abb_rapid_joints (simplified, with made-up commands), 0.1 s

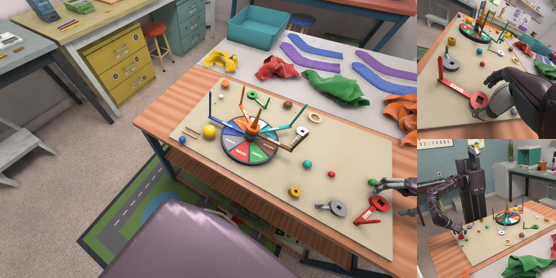R joints 85 61 -104 66 137 -71 -71, 479 -318 50, -24 11 -96, 40 92 0, 56, tips 13 5 105, 20 73 105, 5 74 105, -8 34 55, -18 33 50. Torso joints 564. Base. Camera 106 38 515, 43 32 -85, 59 -80 0
MoveAbsJ [85.2,61.0,-104.3,65.8,137.3,-71.1,-70.8], v10, fine, tool0;
g_MoveTo 55.7;
Set_thumb [12.7,5.1,104.6];
Set_index [19.8,73.0,105.4];
Set_middle [5.4,73.6,105.3];
Set_ring [-8.4,34.0,55.2];
Set_little [-18.1,32.8,49.8];
Set_torso [563.7];
Set_base [0.0,0.0,0.0];

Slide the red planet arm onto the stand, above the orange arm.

MoveAbsJ [83.2,59.6,-105.6,63.7,139.0,-69.5,-73.7], v150, fine, tool0;
g_MoveTo 49.5;
Set_thumb [12.7,10.1,104.6];
Set_index [19.8,68.0,105.4];
Set_middle [5.4,68.6,105.3];
Set_ring [-8.4,33.8,55.2];
Set_little [-18.0,32.8,49.9];
